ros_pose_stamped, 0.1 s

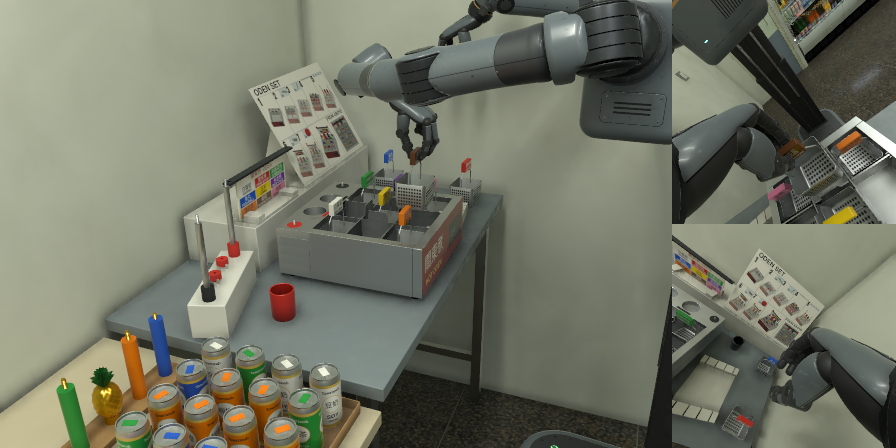R 544 -388 414, 0 -1 -100, 100 0 0, 27, tips 17 25 124, 25 68 124, 6 69 125, -13 40 66. L 493 -19 289, -1 -1 -100, 100 4 -1, 8, tips 16 -34 124, 25 -58 124, 6 -57 125, -14 -43 56. Base. Camera -64 1277 741, 47 -78 -40, -87 -50 -5
right_pose: {position: {x: 0.5441, y: -0.3879, z: 0.4145}, orientation: {x: 0.707, y: 0.708, z: -0.004, w: 0.002}}
right_gripper: {position: 0.0271}
right_thumb: {thumb_x: 0.0171, thumb_y: 0.0248, thumb_z: 0.1235}
right_index: {index_x: 0.0255, index_y: 0.0685, index_z: 0.1244}
right_middle: {middle_x: 0.0056, middle_y: 0.0685, middle_z: 0.1247}
right_ring: {ring_x: -0.0131, ring_y: 0.0402, ring_z: 0.0665}
left_pose: {position: {x: 0.4929, y: -0.0185, z: 0.2890}, orientation: {x: -0.694, y: -0.720, z: 0.007, w: 0.003}}
left_gripper: {position: 0.0078}
left_thumb: {thumb_x: 0.0163, thumb_y: -0.0336, thumb_z: 0.1235}
left_index: {index_x: 0.0245, index_y: -0.0585, index_z: 0.1244}
left_middle: {middle_x: 0.0056, middle_y: -0.0574, middle_z: 0.1253}
left_ring: {ring_x: -0.0136, ring_y: -0.0430, ring_z: 0.0562}
base: {forward: 0.0000, left: 0.0000, turn_left: 0.000}

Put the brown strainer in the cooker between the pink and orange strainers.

right_pose: {position: {x: 0.5438, y: -0.3878, z: 0.4146}, orientation: {x: 0.707, y: 0.708, z: -0.004, w: 0.002}}
right_thumb: {thumb_x: 0.0171, thumb_y: 0.0247, thumb_z: 0.1236}
right_index: {index_x: 0.0254, index_y: 0.0684, index_z: 0.1244}
right_middle: {middle_x: 0.0056, middle_y: 0.0693, middle_z: 0.1246}
right_ring: {ring_x: -0.0132, ring_y: 0.0401, ring_z: 0.0666}
left_pose: {position: {x: 0.4886, y: -0.0247, z: 0.2685}, orientation: {x: -0.700, y: -0.714, z: 0.013, w: -0.003}}
left_gripper: {position: 0.0000}
left_thumb: {thumb_x: 0.0179, thumb_y: -0.0496, thumb_z: 0.1185}
left_index: {index_x: 0.0236, index_y: -0.0507, index_z: 0.1216}
left_middle: {middle_x: 0.0056, middle_y: -0.0496, middle_z: 0.1213}
left_ring: {ring_x: -0.0134, ring_y: -0.0426, ring_z: 0.0566}
